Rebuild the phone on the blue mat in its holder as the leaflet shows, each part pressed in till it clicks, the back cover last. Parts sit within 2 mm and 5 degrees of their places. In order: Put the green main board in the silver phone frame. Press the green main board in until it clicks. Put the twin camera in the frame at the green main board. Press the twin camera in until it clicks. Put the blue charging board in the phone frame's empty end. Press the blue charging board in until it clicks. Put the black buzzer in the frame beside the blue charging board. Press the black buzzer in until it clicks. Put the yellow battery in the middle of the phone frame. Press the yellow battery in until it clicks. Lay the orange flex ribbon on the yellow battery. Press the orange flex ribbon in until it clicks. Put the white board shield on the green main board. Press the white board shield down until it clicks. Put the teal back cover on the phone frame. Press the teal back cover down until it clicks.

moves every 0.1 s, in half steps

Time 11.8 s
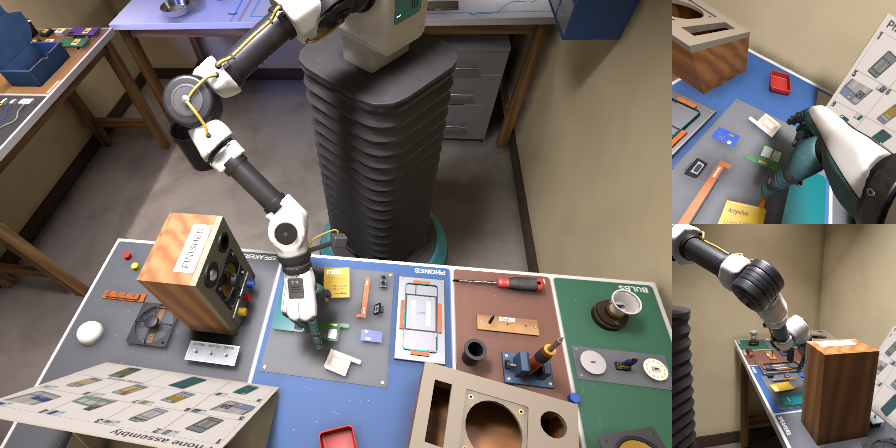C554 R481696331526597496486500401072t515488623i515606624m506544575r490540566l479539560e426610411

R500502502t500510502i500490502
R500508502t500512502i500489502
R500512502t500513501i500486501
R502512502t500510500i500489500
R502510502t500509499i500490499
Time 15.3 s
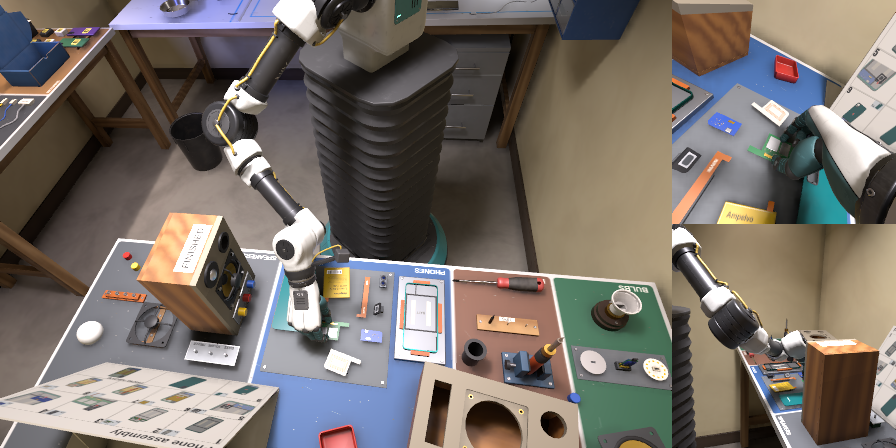C554 R481709331525597496486500401013t515527624i515566625m506544572r490540564l479539558e434634423

Rm500500497
Rm500500497r500501498l500501498
hold
R500498502
hold
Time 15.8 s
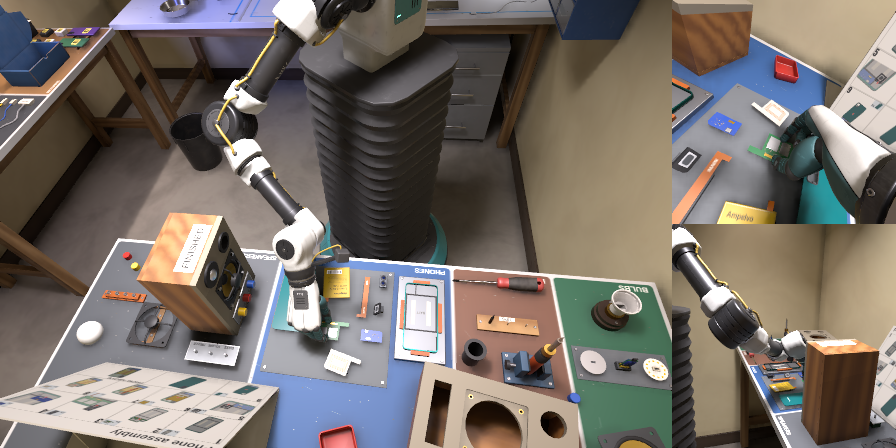C554 R481709331525597496486500401013t515527624i515566625m506544568r490541561l479540555e434634423

R500496502
R502490500
R506474499
R516462499
R550466495
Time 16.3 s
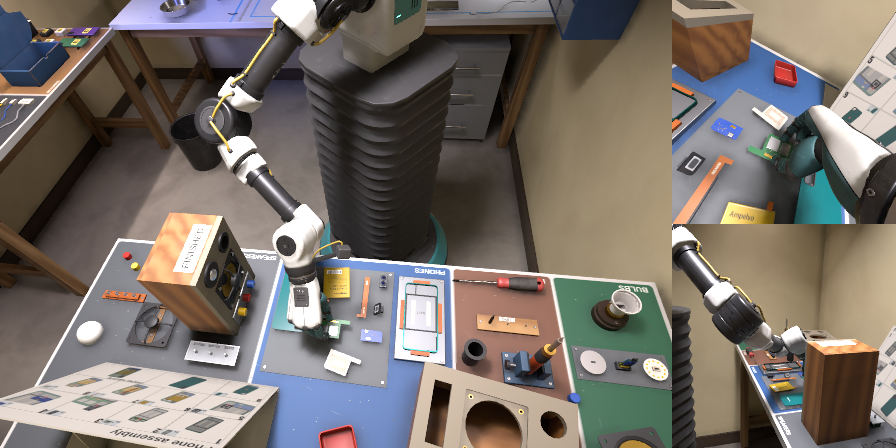C554 R483705331525597496486500401013t515527624i515566625m506544568r490541561l479540555e432631421

R586480491498500500500
R613490486496500501500
R621494485494500501500
R623496484
R621498485496498501500
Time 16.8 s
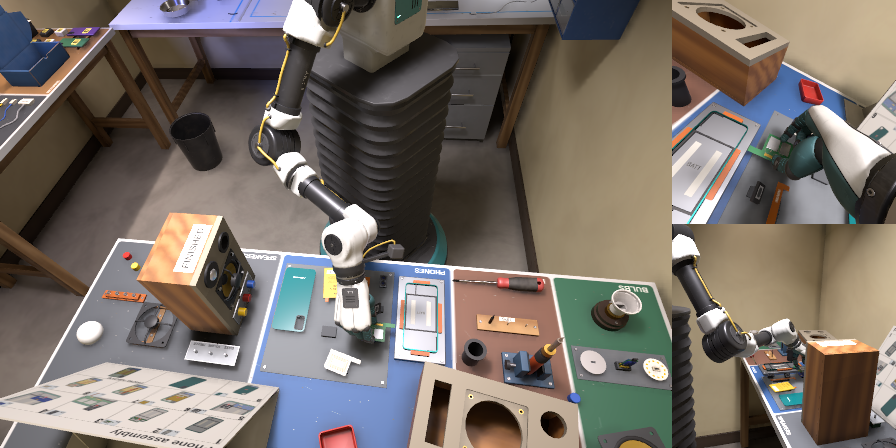C554 R510703327525597493486497401013t515527624i515566625m506544568r490541561l479540555e456652424

R617498485496498501500
R605500487494500501500
R576506493
R546512496
R518510499
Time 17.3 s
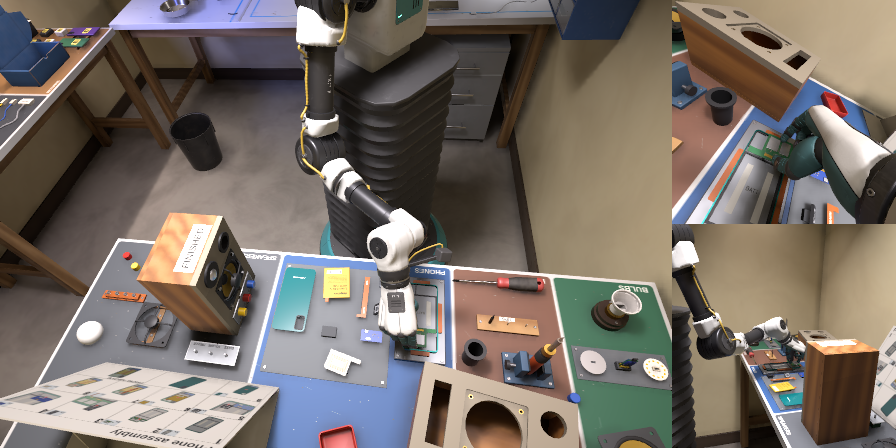C554 R530705324524597491486494401013t515527624i515566625m506544568r490541561l479540555e481660424

R506502501
hold
hold
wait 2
R498498502
hold
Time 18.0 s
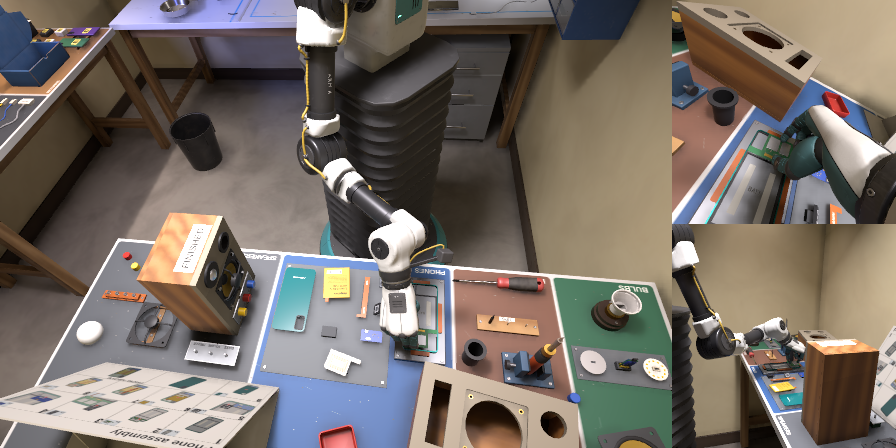C554 R530705324525597491486494401013t515527624i515566625m506544568r490541561l479540555e482660424

hold
hold
R502504500
R502510498
hold
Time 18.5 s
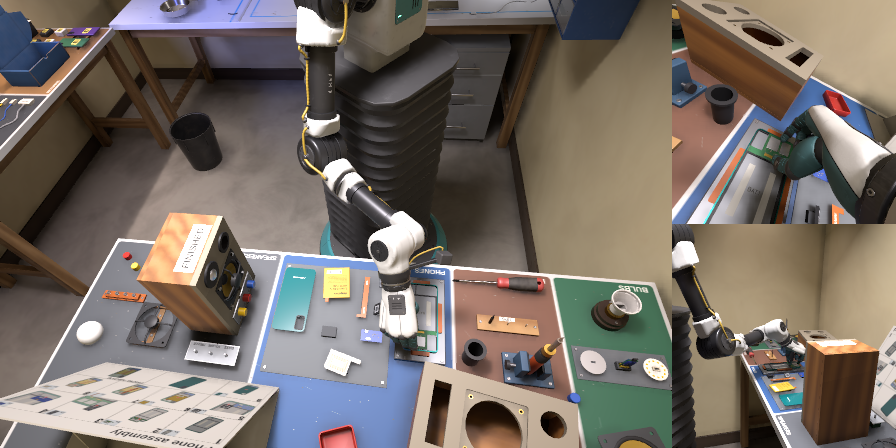C554 R530707324525597491486494401013t515527624i515566625m506544568r490541561l479540555e483660424

R502500500
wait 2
Ri500498499
Rt500499500i500502500m500500502r500500502l500500502
Rt500494500i500506500r500499503l500500503
Rt500492500i500508500m500500502r500498503
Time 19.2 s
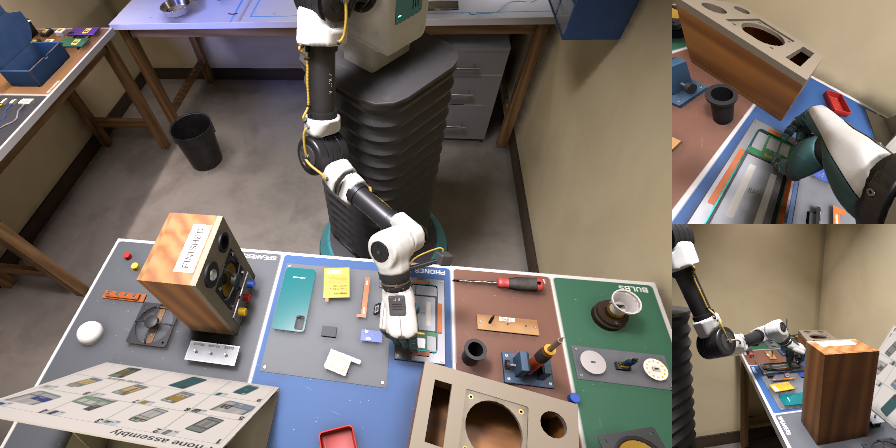C554 R530707324525597491486494401018t515524624i515570625m506544570r491540564l479540557e483660424

Rm500500502r500500502l500500502
Rm500500502r500500502
Rm500500503l500499501
hold
R500492502m500500502
R500484502
